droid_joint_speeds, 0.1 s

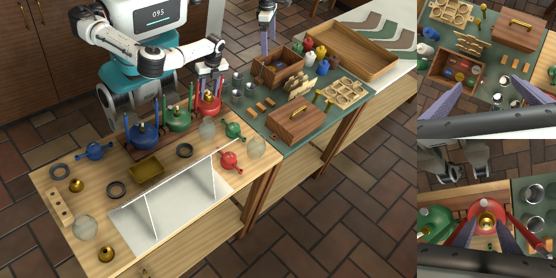R joints 89 -11 -99 88 -91 81 -64, 325 134 75, 0 0 -100, 29 96 0, 51. L joints 113 96 -92 128 -93 101 -120, 345 443 229, 22 13 -97, 50 -87 0, 128. Torso joints 378. Base. Camera 1107 -633 1059, -45 47 -76, 63 77 10

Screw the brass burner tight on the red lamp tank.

[0.00, 0.01, 0.00, 0.01, 0.00, -0.01, -0.15, 0.74, 0.00, 0.00, 0.00, 0.00, 0.00, 0.00, 0.00, 0.00, 0.000, 0.000, 0.000, 0.00]
